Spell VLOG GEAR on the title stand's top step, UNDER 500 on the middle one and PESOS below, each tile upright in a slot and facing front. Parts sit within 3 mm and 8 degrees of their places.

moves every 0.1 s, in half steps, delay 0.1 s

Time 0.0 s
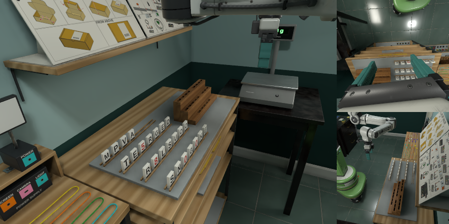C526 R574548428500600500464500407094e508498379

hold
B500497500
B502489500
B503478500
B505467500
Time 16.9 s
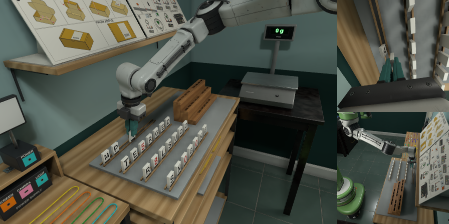C526 R463613432489599506588513453009e539515459

R572462569e576458560
R570454574499500498500e576452554
R570448576498500494500e573446546
R569448579494500489500e564444536
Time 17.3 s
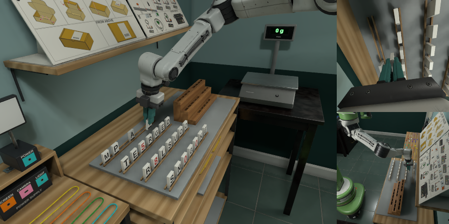C526 R478606446487599507587514453009e555507472

R569450579494500487500
R569454579494500487500
R569458579494500489500
R566468578494500489500e555466516
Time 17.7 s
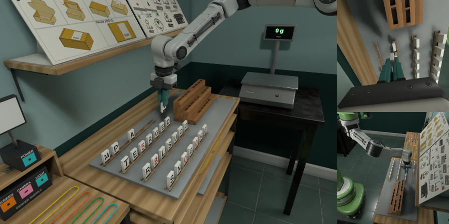C526 R493595462495600503588506453009e570496479

R559482574e548476512
R550494564499500496500e543488510
R535504544e533496506
R519504526
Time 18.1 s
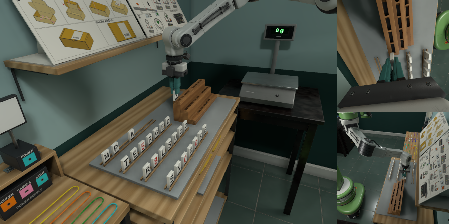C526 R506591477500600500588500453009e581491482

R507502510
R503500503
hold
hold
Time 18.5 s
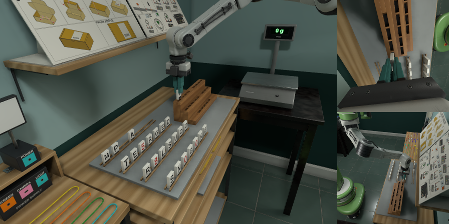C526 R508592481500600500588500453009e583491483

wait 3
R500502500
R499506498
R499510498
R499510498
R499510498
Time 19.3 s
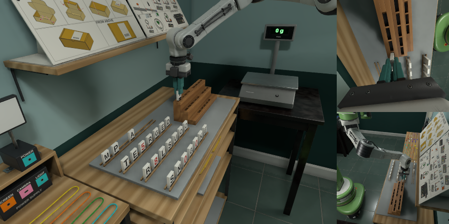C526 R508593481500600500588500453009e583492483

R501512497
R502514499
R500518500
R500508500
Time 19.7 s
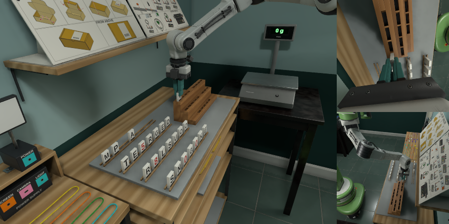C526 R508596480500600500588500453009e583494483

hold
hold
R500502500500500500510
R500502500500500500504
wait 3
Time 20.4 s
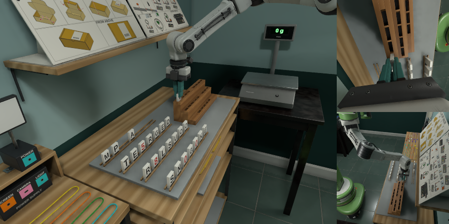C526 R508596480500600500588500453010e583495483

hold
hold
hold
hold
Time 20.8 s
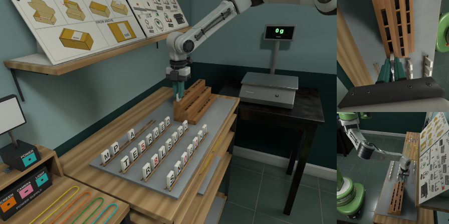C526 R508597480500600500588500453013e583495483

hold
R500474500
R499450496
R495452477e499464498
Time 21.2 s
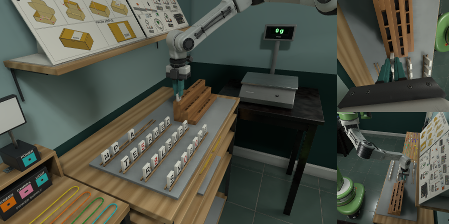C526 R508593481500600500588500453013e583494483

R489472453e486476496
R481492426e473492494
R476508409500500500508e457506490
R474522397e453518490
